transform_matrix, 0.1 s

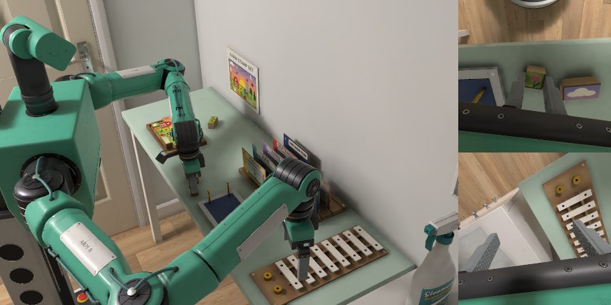R 601 -400 220, 0 0 -100, 0 100 0, 110. L 405 129 33, 0 -1 -100, -10 100 -1, 26. Base. Camera 393 -1112 1004, 9 82 -57, 99 -15 -6
right matrix: -1.000 0.000 -0.002 0.601 0.000 1.000 0.001 -0.400 0.002 0.001 -1.000 0.220; gripper: 0.110
left matrix: -0.995 -0.096 0.005 0.405 -0.096 0.995 -0.012 0.129 -0.004 -0.012 -1.000 0.033; gripper: 0.026
base: 0.000 0.000 0.000

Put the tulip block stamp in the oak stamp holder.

right matrix: -1.000 0.000 -0.002 0.601 0.000 1.000 0.000 -0.400 0.002 0.000 -1.000 0.220
left matrix: -0.995 -0.096 0.006 0.405 -0.096 0.995 -0.012 0.129 -0.004 -0.012 -1.000 0.049; gripper: 0.016
